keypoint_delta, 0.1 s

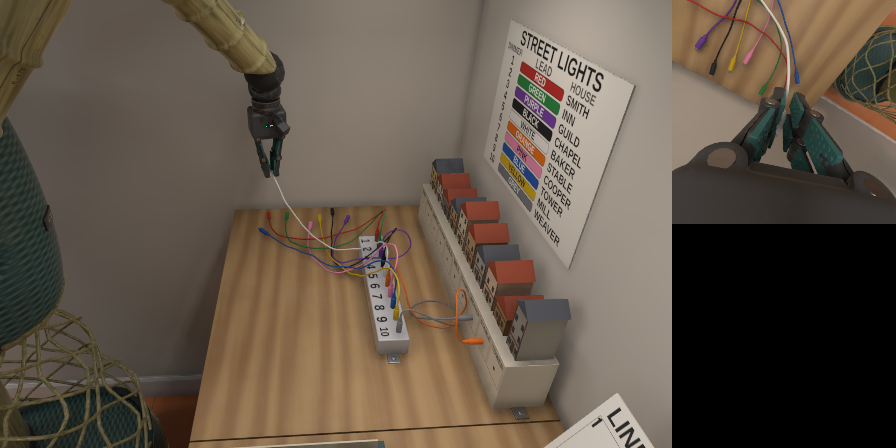R -153 531 1046, -2 100 4, -95 0 -32, 9. Base. Camera 718, 1 55 83, 100 -1 0

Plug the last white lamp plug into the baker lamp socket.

R550494496494500491510500508 B500500500
